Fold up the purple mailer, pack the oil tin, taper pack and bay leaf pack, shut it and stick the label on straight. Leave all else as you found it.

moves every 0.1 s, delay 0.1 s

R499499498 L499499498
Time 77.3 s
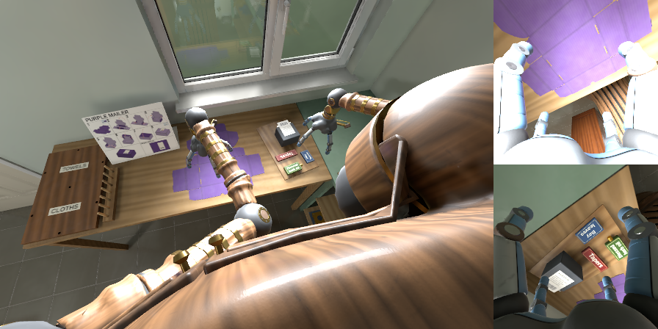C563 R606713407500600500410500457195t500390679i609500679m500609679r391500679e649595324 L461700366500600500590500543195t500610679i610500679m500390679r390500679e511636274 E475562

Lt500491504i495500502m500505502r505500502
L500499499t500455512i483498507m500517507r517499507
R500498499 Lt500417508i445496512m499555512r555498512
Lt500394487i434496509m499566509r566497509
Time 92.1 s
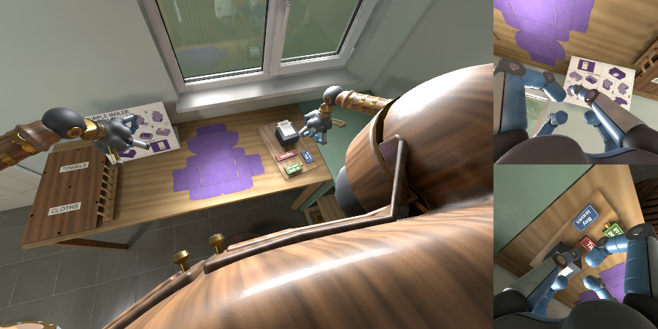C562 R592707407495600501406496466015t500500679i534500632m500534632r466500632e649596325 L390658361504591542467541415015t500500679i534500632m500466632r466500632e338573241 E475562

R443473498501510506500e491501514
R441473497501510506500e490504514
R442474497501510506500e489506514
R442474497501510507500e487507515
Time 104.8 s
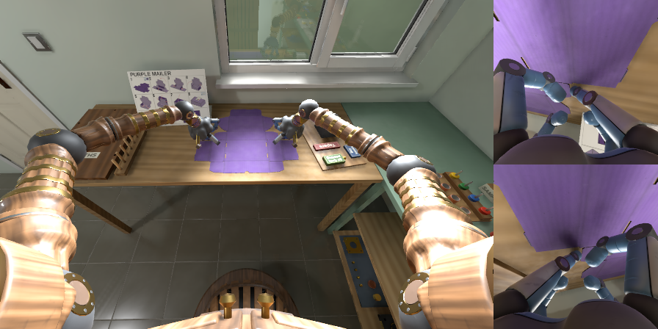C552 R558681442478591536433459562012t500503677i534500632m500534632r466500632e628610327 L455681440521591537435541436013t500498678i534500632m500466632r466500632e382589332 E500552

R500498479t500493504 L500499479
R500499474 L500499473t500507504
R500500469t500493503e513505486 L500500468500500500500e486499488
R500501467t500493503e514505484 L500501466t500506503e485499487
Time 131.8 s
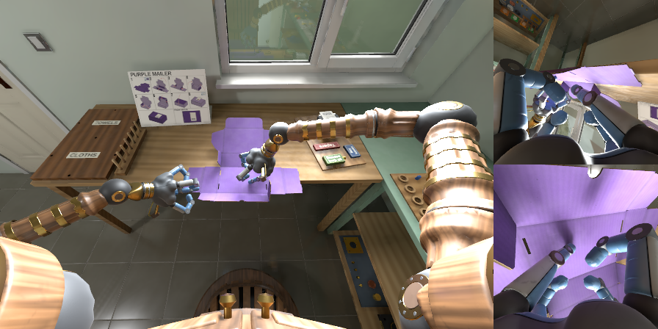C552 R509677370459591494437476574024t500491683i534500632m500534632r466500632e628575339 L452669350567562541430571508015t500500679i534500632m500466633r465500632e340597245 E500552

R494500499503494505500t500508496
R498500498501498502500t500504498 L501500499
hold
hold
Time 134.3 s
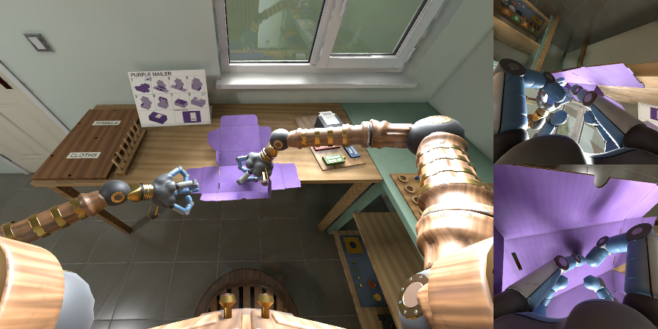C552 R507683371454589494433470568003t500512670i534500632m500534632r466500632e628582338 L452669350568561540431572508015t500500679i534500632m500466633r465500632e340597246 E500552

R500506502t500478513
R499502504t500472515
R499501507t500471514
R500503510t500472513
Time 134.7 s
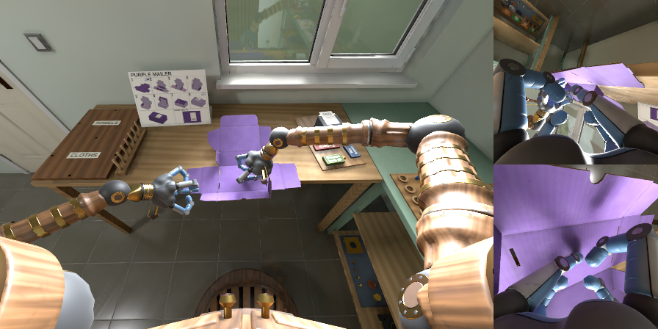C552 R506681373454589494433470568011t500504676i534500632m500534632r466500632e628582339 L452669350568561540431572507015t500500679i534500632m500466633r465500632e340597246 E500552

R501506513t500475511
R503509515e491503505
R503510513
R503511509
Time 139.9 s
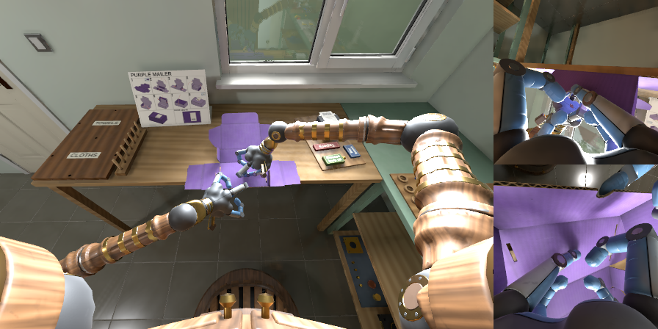C552 R506681378455589493433471569014t500501677i534500632m500534632r466500632e625582340 L498670353556554563432573498016t500501680i534500632m500466633r465500632e366640262 E500552

L500498498t500501500
L500506481t500498498
Rt500483508 L495504474499502500500t500497498
L487496476496505500500e476473495
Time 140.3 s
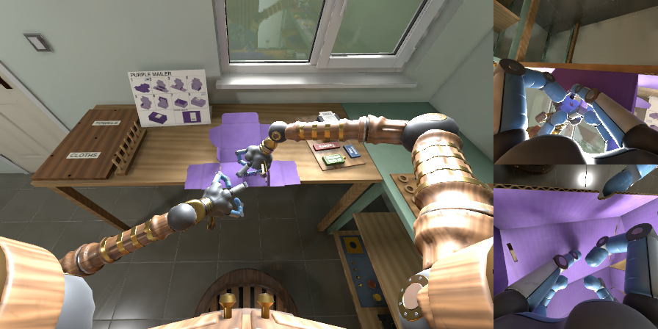C552 R506681379454589493433471569013t500502677i534500632m500534632r466500632e625582340 L497671347557554562432573498015t500500678i534500632m500466633r465500632e364639258 E500552

Rt500482508 L478490480493509500500e467458501
L473485482490512500500t500500501e463448502
R501508499t500481509 L471482487490512500500t500501501e465441506
R501509497500499499500 L471482499491510499500e469438512
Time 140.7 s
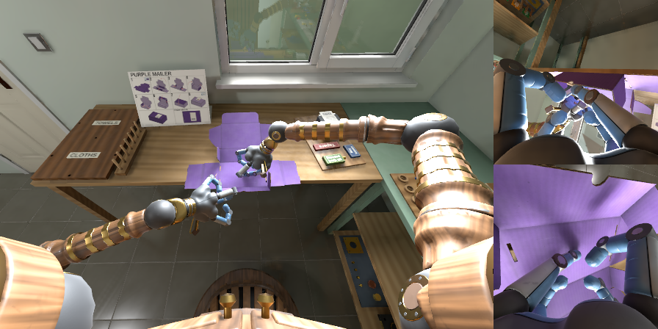C552 R506680379455589493433471569013t500502677i534500632m500534632r466500632e626582340 L486665339564561546432573499015t500500679i534500632m500466633r465500632e349618257 E500552

R502511495500498499500 L473484509492509499500e475438520
R501511495499498499500 L475485514493507499500e481442521
R501510495499498499500t500478510 L477486515494506498500e486448518
R501510495 L478487515495506498500e490451517
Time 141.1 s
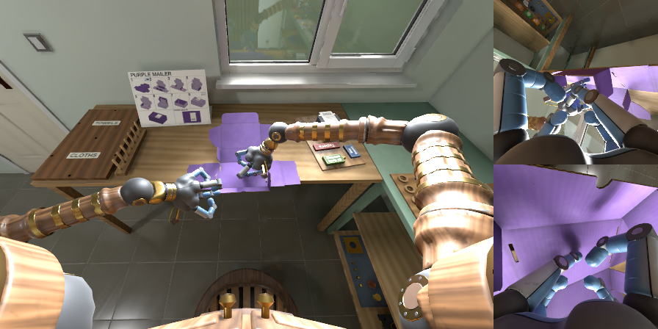C552 R506681378455589493431471567009t500505676i534500632m500534632r466500632e626582339 L475659343570564532433574498015t500500679i534500632m500466633r465500632e341594264 E500552

R500510494499498499500t500476511 L478487515495506499500e493459514
R500510494t500474512 L476486517494506499500e497485503
L474485518493507498500e502516493
L473483518493507498500e503521495
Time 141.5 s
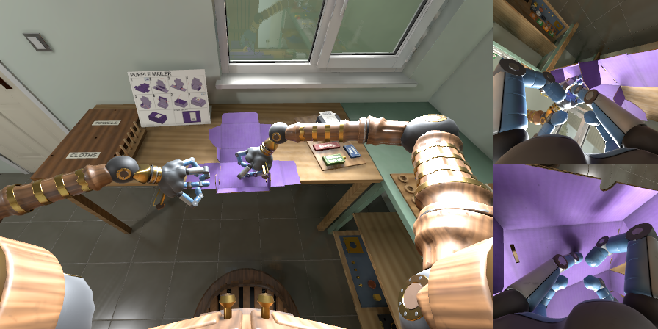C552 R507682377455589492430470565008t500507674i534500632m500534632r466500632e626582339 L463653350573565520434575498015t500500679i534500632m500466633r465500632e339587265 E500552

Rt500471514 L474484516494506498500e503512502
L479488514495506498500e503505509
Rt500470514 L487492509496504499500
Rt500469514
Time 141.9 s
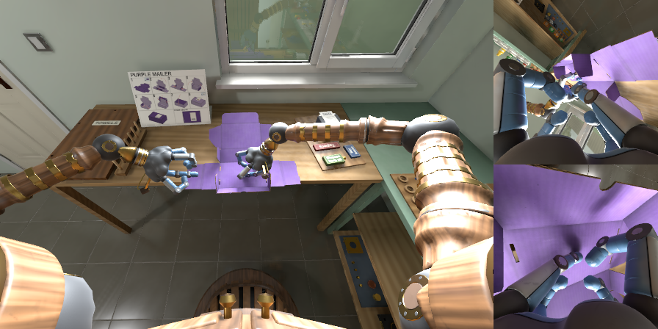C552 R507682377455589492431470566009t500506675i534500632m500534632r466500632e626582339 L454647356576564509436577497015t500500679i534500632m500466633r465500632e340589266 E500552

Rt500468514
Rt500467514 L501500499
Rt500467514
Lt500506502i501500504m500499504r499500504
Lt500532511i512500525m500489525r489500525
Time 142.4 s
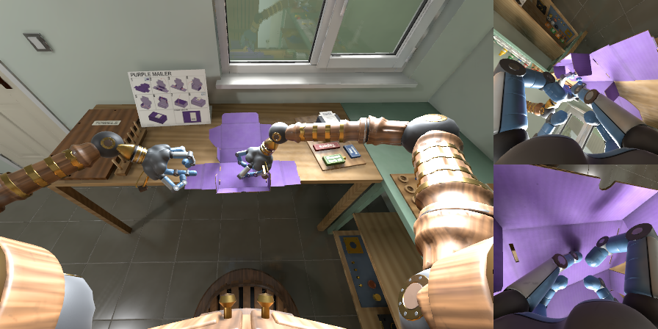C552 R507681377455589493431470566010t500505675i534500632m500534632r466500632e626582339 L454647356576564508436577497015t500500679i534500632m500465633r465500632e340589266 E500552

Lt500571511i540500544m500460544r460500544
Lt500584501i559500539m499441539r441500539
Lt500574489i556500520m499444520r444500520
Rt500469514
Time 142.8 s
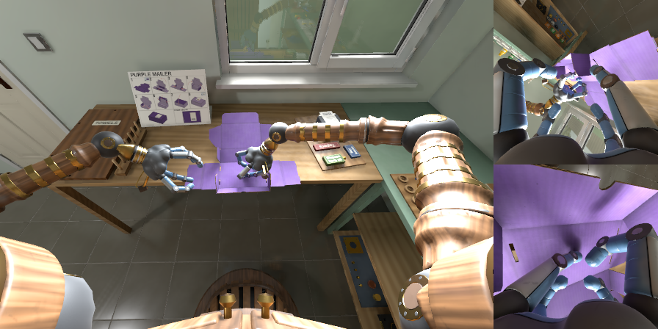C552 R507681377455589493431470566010t500505675i534500632m500534632r466500632e626582339 L454647356576564508436577497144t500581688i582500679m500417680r417500679e340589266 E500552

Li519500498m500482498r482500498
hold
Li505500499
hold
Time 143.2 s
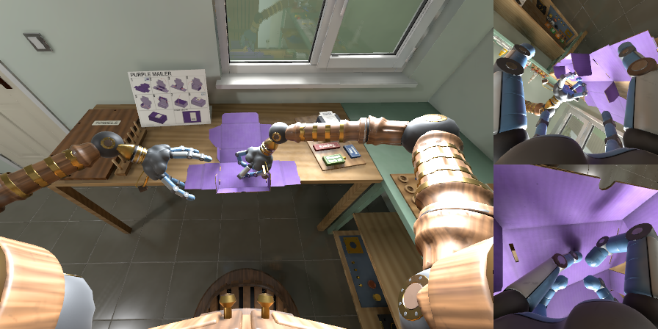C552 R507681377455589493431470566010t500505675i534500632m500534632r466500632e626582339 L454647356576564508436576497195t500609679i608500679m500392679r392500679e340589266 E500552

Lt500514493i497500500m500487494r504500500
Lt500512493i482500505r518500505
Rt500470514 Li482500505r518500505
Li482500504r518500504
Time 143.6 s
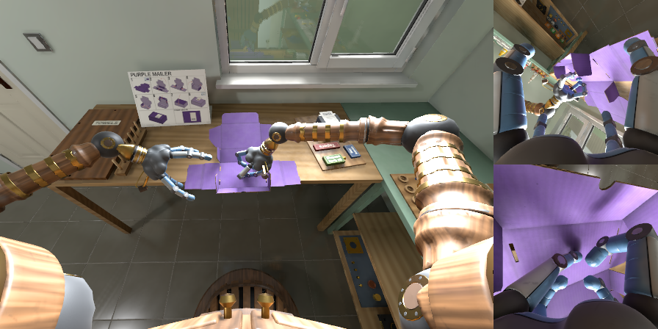C552 R507681377455589493431470566010t500505675i534500632m500534632r466500632e626582339 L454647356576564508436576497195t500621673i600500681m500381674r401500681e340589266 E500552

Li482500503m500498499r518500503
Rt500468514 Li482500502r518500502
Rt500467514 Li482500501r518500501
Rt500466514 Li482500500r518500500
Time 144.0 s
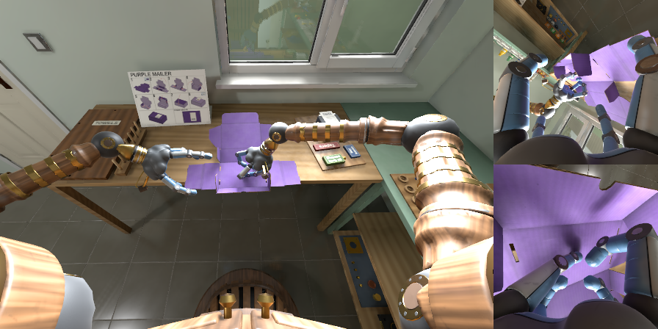C552 R507681377455589493431470566009t500506675i534500632m500534632r466500632e626582339 L454647356576564508436576497195t500622672i578500685m500378673r423500685e340589266 E500552

Rt500465514 Li482500499r516500499
Rt500467514 Li485500499r512500498
Rt500469514 Li487500500r508500498
Lt500501500i488500500r507500498
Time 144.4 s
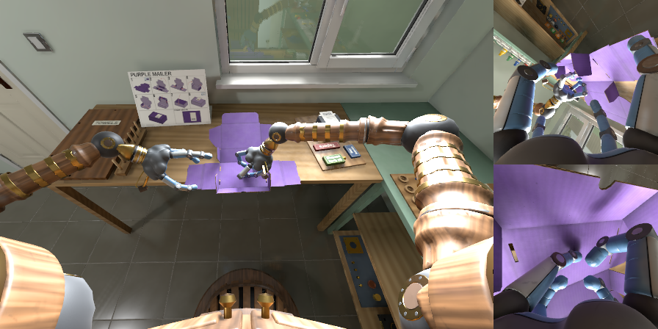C552 R507681377455589493431470566011t500504674i534500632m500534632r466500632e626582339 L454647356576564508436577497195t500622672i557500685m500378673r442500684e340589266 E500552

Rt500471514 Lt500502500i488500500r506500498
Rt500472514 L501500501498499500500t500502500i487500499r506500498
Rt500473514 L500501504493496500500t500503499i487500498r505500497
L500502509487493501500i487500497r504500497
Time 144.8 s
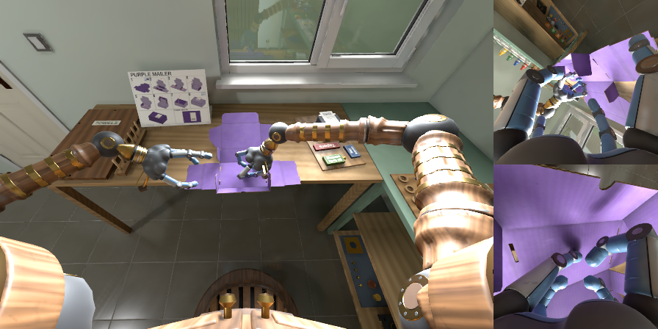C552 R507681377455589493431470565009t500506675i534500632m500534632r466500632e626582339 L454647357576564508436576494195t500624672i542500684m500378673r449500681e340588268 E500552

Rt500469514 L500503514479489501500t500502499i487500497e505485531
L499504518474486501500i488500497e507482536
L499505520473485502500t500502500i488500497e509482537
Rt500468514 L499506520473484502500e512485538
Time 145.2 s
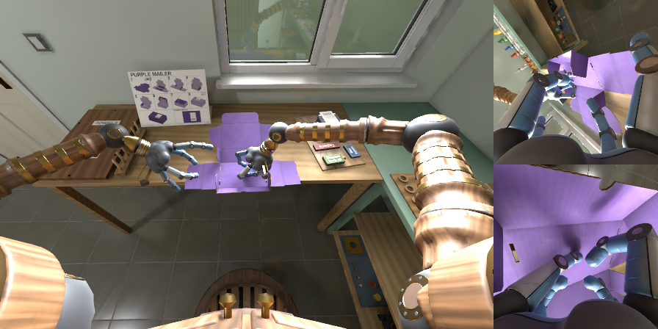C552 R507681377455589493431470566009t500506675i534500632m500534632r466500632e626582339 L453649363575567499439567457195t500627671i527500681m500378673r453500679e343581282 E500552

Rt500467514 L499506519472484501500t500501500e512488534
Rt500466514 L498505519472485501500e514491534
L498505520473485502500i499500500e515494532
Rt500468514 L499506519473485502500e516496531
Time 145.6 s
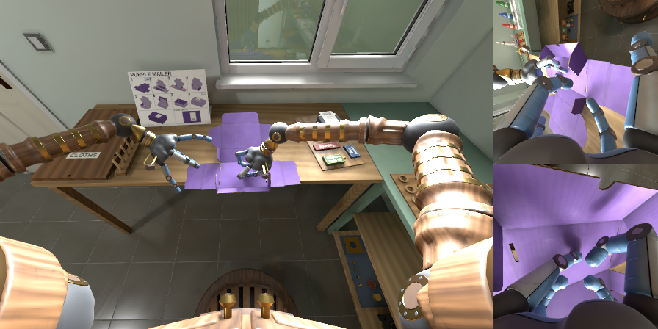C552 R507681377455589493431470566010t500505675i534500632m500534632r466500632e626582339 L452652372575565488454538420195t500628671i520500679m500378673r453500679e348576296 E500552

Rt500469514 L499506519473484502500e517499530
Rt500470514 L498506519473484502500e517511526
Rt500471514 L498505519473485501500e517520522
Rt500472514 L499506519473485501500e517530517
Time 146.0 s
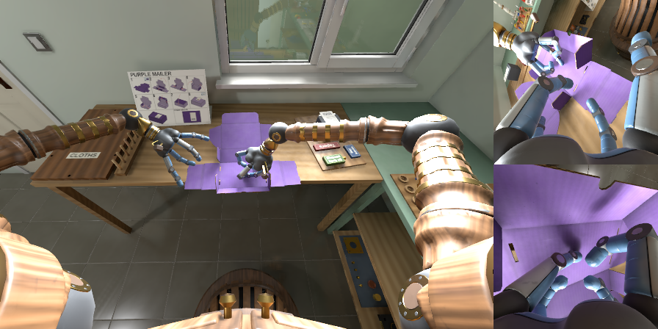C552 R506681377455589493431470565010t500505675i534500632m500534632r466500632e626582339 L451654380577560479475498403195t500628671i520500679m500378673r453500679e355579306 E500552

Rt500470514 L499507519473484502500e518534516
Rt500469514 L500507518474485502500e518532513
L503508514478488501500e518526513
Rt500468514 L510511509484491500500e517526510
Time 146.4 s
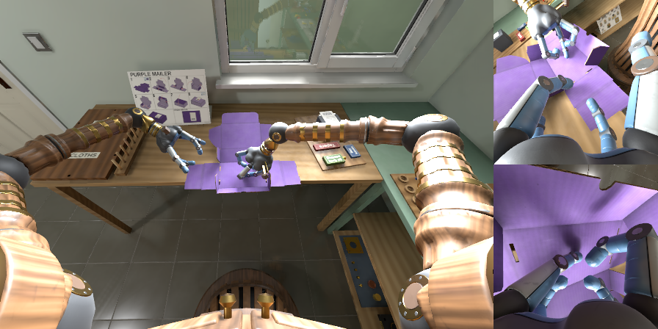C552 R507681377455589493431470566009t500506675i534500632m500534632r466500632e626582339 L451657389582552474498457410195t500628671i520500679m500378673r453500679e362592312 E500552

Rt500467514 L519516505492495501500e516526508
L527519502497498501500e516521509
Rt500466514 L532515500e515513510
Rt500467514 L534509500e513508509
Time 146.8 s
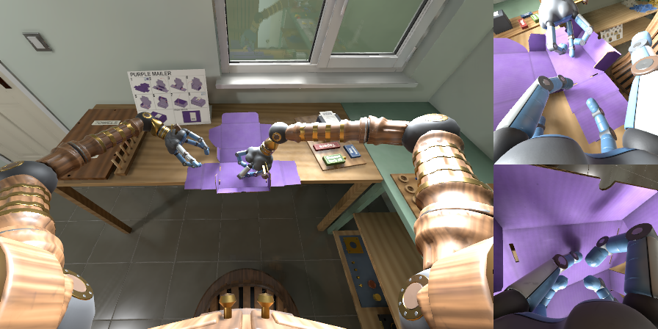C552 R507681377455589493431470566010t500505675i534500632m500534632r466500632e626582339 L460664391583549473504446416195t500628671i520500679m500378673r453500679e369601315 E500552

Rt500467514 L533505499e512505510
Rt500469514 L530501497501500500500e509503507
Rt500471514 L522497494504499500500e501501501
L515495487508499500500m500500499e491500491
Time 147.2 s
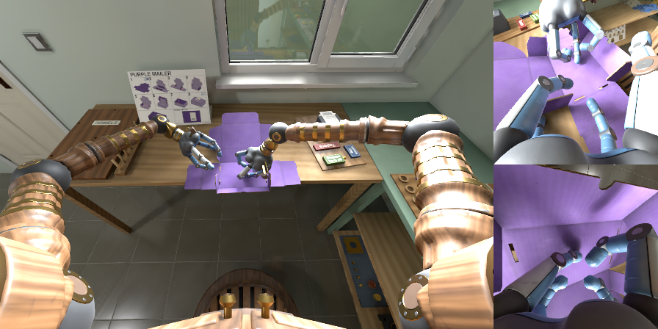C552 R506681377455589492431470565010t500505674i534500632m500534632r466500632e626582339 L473666390583549474505448415195t500628671i520500679m499378673r453500679e370602317 E500552

Rt500472514 L508493476514500500500m503500499e480499478
L504492468519501500500m505500499e473499467
Rt500470513 L502497464522501501500m507500500e472502461
Rt500468514 L502504466523501501500m509502501e476507460
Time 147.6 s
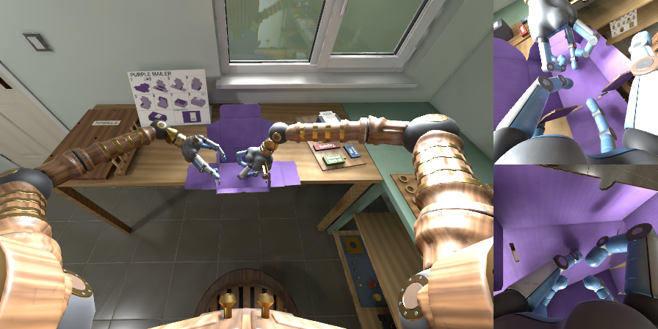C552 R507682377455589492431470566009t500506675i534500632m500534632r466500632e626582339 L476664380583555487506468405195t500628671i520500679m498376671r453500679e359601303 E500552

L501510476523501501500m510504503e483511465
Rt500469514 L502513486523501501500t500500499m510508505e490514471
Rt500471513 L502513494520502501500m510509505e496514480
L502511501515502501500m509512506e501512490
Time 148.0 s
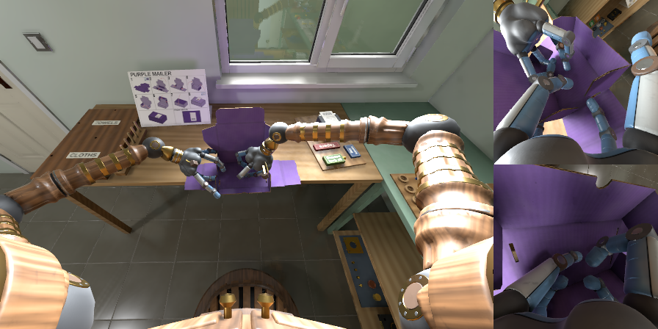C552 R507681377455589492431470565010t500505675i534500632m500534632r466500632e626582339 L476670372582557506507501400195t500628671i520500679m500376672r453500679e353606289 E500552

Rt500470514 L503507512t500501500m509511505e506509504
Rt500471514 L503505520m507508502r491495503e511508515
L502503523502503500500m507500498r484491504e512508517
Rt500470513 L501502521501503500500t500499501m506493495r483488504
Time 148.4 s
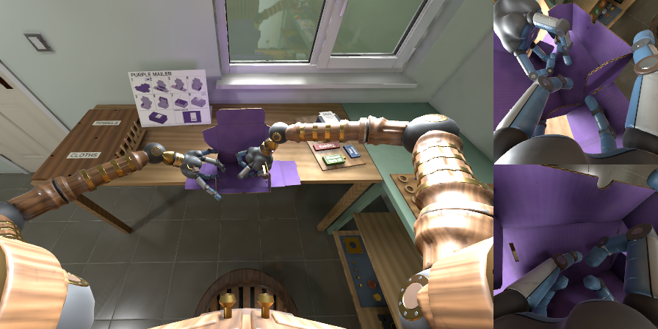C552 R507681378455589493431470566009t500506675i534500632m500534632r466500632e626582339 L476672377581557510507507400195t500634667i520500679m501387677r462503677e355608293 E500552

Rt500469514 L498499514500502500500t500496503m505488494r483488504
Rt500468514 L497496507500501499500t500492505m504483491r483489503
Rt500469514 L497496504502500499500t500490507m505483491r483494503
Lt500496503m501496498r496507500
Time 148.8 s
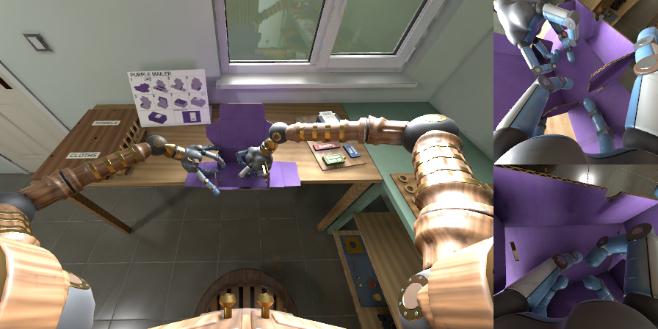C552 R507681377455589493431470566009t500506674i534500632m500534632r466500632e626582339 L475671381582558504506500400195t500632668i520500679m498379673r456493679e357607296 E500552

Lt500498501m503501501r495512500
Rt500470514 Lt500499500m504506504r495512499
Rt500471514 Lt500499500m507506503r494512499
Lt500491505m507510505r490506499
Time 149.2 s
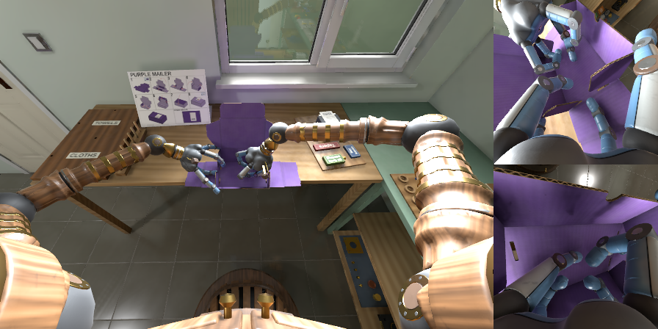C552 R507682377455589493431470566010t500505674i534500632m500534632r466500632e626582339 L475670381582557506506501400195t500633667i520500679m498378673r454503678e357607295 E500552

Lt500482509m504512505r486501502
Rt500469514 Lm503518507r483494503
Lm505518507r483489503
Rt500468514 Lt500489505m506518506r483488502
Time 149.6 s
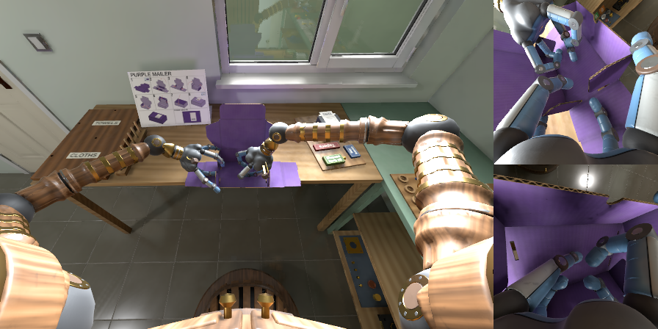C552 R507681378455589493431470566009t500506675i534500632m500534632r466500632e626582339 L475670381582557506507501400195t500625671i520500679m498390678r448504679e356607295 E500552

Rt500467514 Lm507518505r483488501
Rt500466514 Lm508518504r483491501
Rt500465514 Lm508517504r483496501
Rt500465514
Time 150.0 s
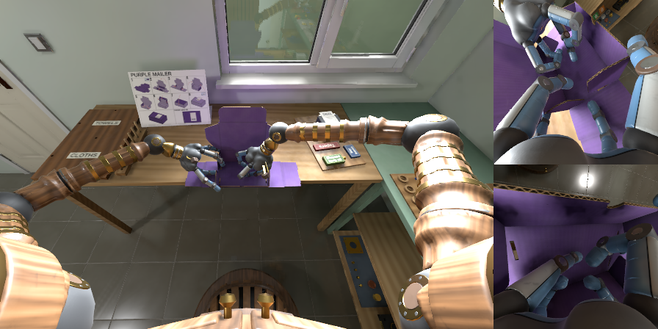C552 R507681378455589493431470566010t500505675i534500632m500534632r466500632e626582339 L475669381581558506507500400195t500622673i520500679m502402682r444496680e356606296 E500552

hold
Rt500469514
hold
hold
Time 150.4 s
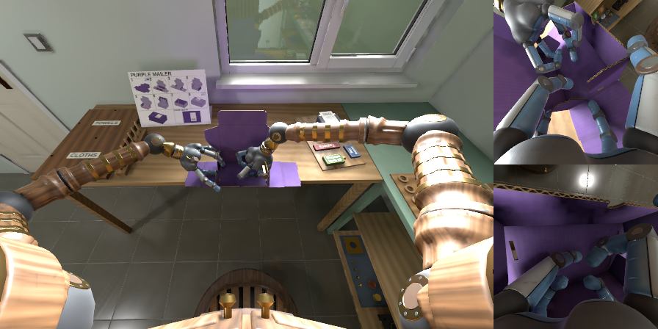C552 R507681378455589493431470566011t500504674i534500632m500534632r466500632e626582339 L475669381581558506507500400195t500622673i520500679m503406684r444497680e356606296 E500552

Rt500470514 Lt500475508m496497498r486500500
Rt500471514 Lt500473509m496496497r484500500
Rt500472514 Lt500478507m498498498r483500501
Rt500473513 Lm502505500r482497501
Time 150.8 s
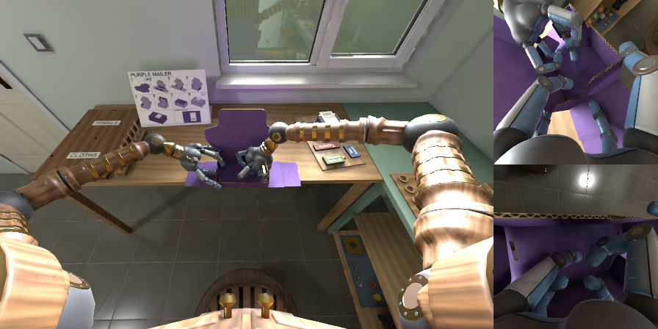C552 R507682378455589493431470566010t500505674i534500632m500534632r466500632e626582339 L475669382581558506506502400180t500601680i520500679m499402681r445499679e356606296 E500552

Rt500474513 Lt500493501m504505500r482494501
Rt500473513 Lt500495501m502503500r482491501
Rt500472513
Rt500470513
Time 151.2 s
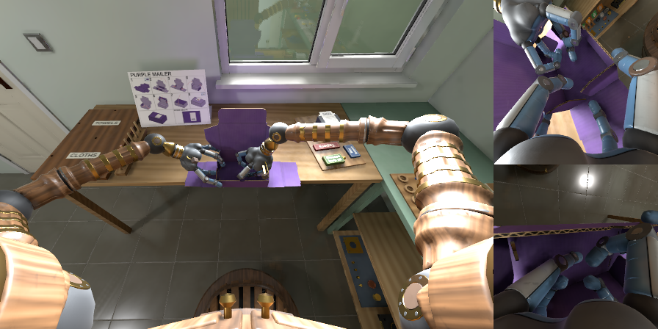C552 R507682378455589493431470566008t500507675i534500632m500534632r466500632e626582339 L475669381581559506506502400175t500597681i520500679m498402680r444499680e356605297 E500552

Rt500469514
Rt500471514
Rt500472514
Rt500470513
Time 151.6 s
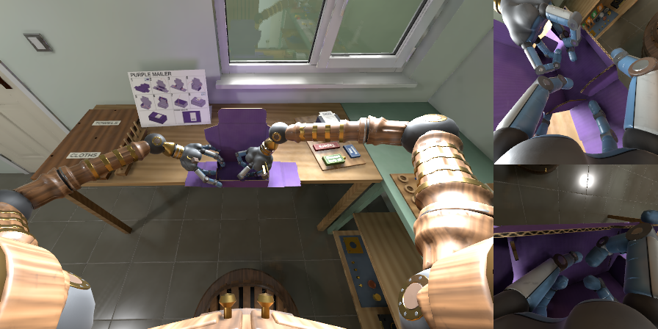C552 R507681378455589493431470566009t500506675i534500632m500534632r466500632e626582339 L475669381581559506506502400175t500596681i520500679m498402680r444498680e356605297 E500552

Rt500469514
Rt500468514 L501505500
Rt500470514 L501505499
Rt500469514 L501505499
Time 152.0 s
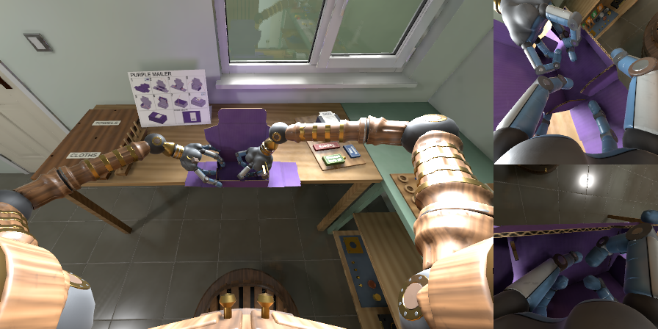C552 R507681378455589493431470566009t500506675i534500632m500534632r466500632e626582339 L475669381581559506506502400175t500596681i520500679m498402680r444497680e356605296 E500552

R499510494t500468514
Rt500467514
Rt500466514
hold
L501505499
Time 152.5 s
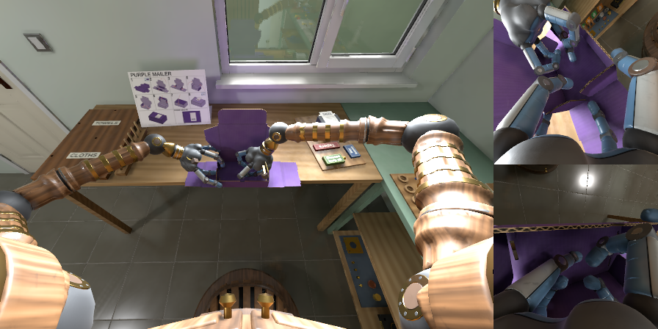C552 R507681378455589493431470566010t500505675i534500632m500534632r466500632e626582339 L475669381581559506506502400175t500596681i520500679m498402680r444496680e356605296 E500552

hold
Rt500468514 L501505499
Rt500469514
Rt500470514
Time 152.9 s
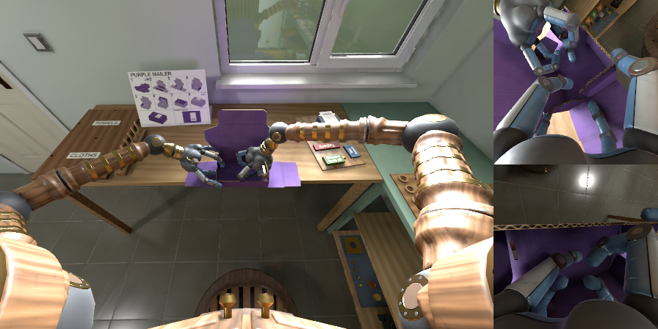C552 R507681378455589493431470566011t500504675i534500632m500534632r466500632e626582339 L475669380581559506506503400175t500596681i520500679m498401680r444495680e356605296 E500552

hold
Lm502505500r486503500
Rt500468514 Lm502517503r484505501
Lr483507501
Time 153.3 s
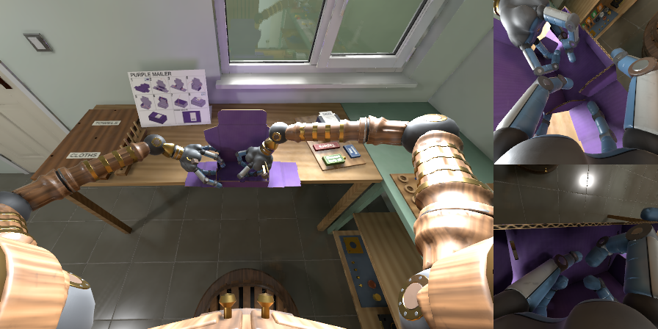C552 R507681378455589493431470566010t500505675i534500632m500534632r466500632e626582339 L475669380581559506505503400174t500596681i520500679m498402680r445496679e356605296 E500552

Rt500467514 Lt500497501m502514503r482506501
Lt500496501m502509501
Rt500466514 Lr482502501
Rt500465514 Lm501508501r482500501
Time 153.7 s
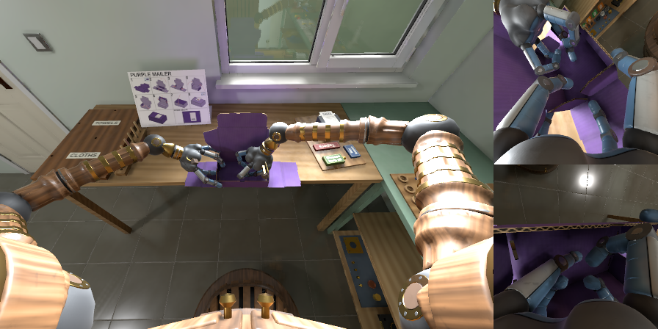C552 R507681378455589493431470566010t500505675i534500632m500534632r466500632e626582339 L475669381581559507505504400166t500596681i520500679m498410682r444499680e356606295 E500552

hold
Rt500467514
Rt500468514
Rt500469514
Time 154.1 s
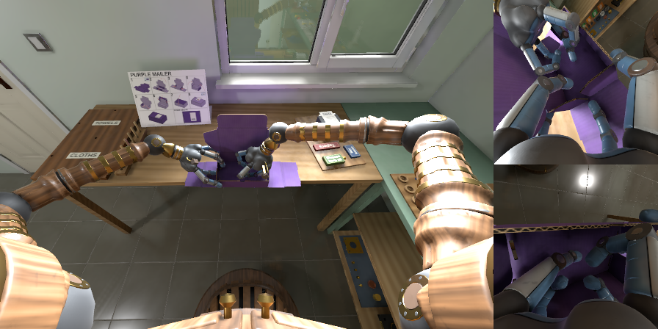C552 R507681378455589493431470566011t500504675i534500632m500534632r466500632e626582339 L475669381581559507505504400165t500595681i520500679m498410682r444498680e356606295 E500552

Rt500470514
Rt500471514
hold
Rt500469514 L502505497
L502505496
Rt500468514
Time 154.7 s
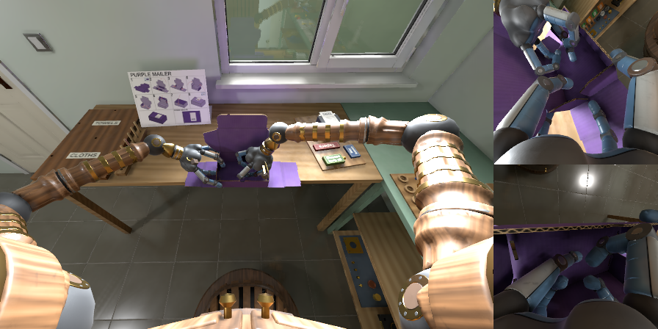C552 R507681377455589493431470566010t500505675i534500632m500534632r466500632e626582339 L475669380581559507505504400165t500595681i520500679m498410682r444498680e356606295 E500552

Rt500467514
Rt500466514
Rt500465514
Rt500465514 L501505497
Rt500467514 L502505496
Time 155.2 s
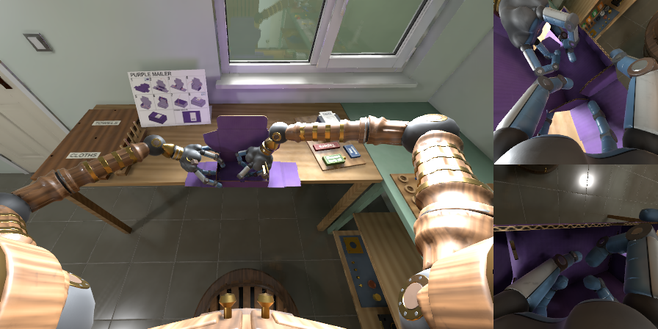C552 R507681377455589493431470566011t500504675i534500632m500534632r466500632e626582339 L475669380581559507505505400165t500595681i520500679m498410682r444497680e355606294 E500552

Rt500468514 L502505495
Rt500469514
Rt500470514
Rt500471514
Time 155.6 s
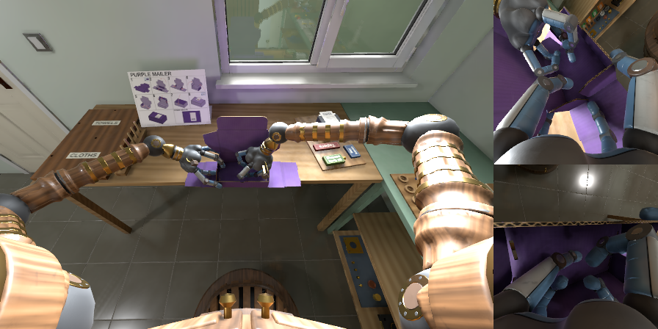C552 R507681377455589493431470566011t500504675i534500632m500534632r466500632e626582339 L475669380581558507505505400165t500595681i520500679m497410682r444495680e355606294 E500552

hold
R499509495
R497504498499500499500t500469513
R494499501499501499500
